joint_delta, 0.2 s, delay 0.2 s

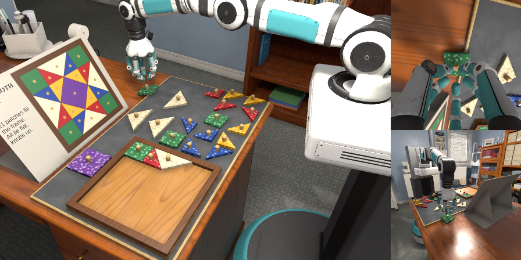R joints 18 81 26 -1 79 -143, 755 -228 80, -10 2 -100, -58 81 7, 28, tips 0 -22 146, 21 -7 147, 13 18 146, -13 17 147, -20 -7 147. Torso joints 686. Base. Camera 241 770 704, 23 -74 -63, -95 -30 1

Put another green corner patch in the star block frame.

R500508487500504500499t500500500i501500500m500500500r500500500l500500500 B500500500
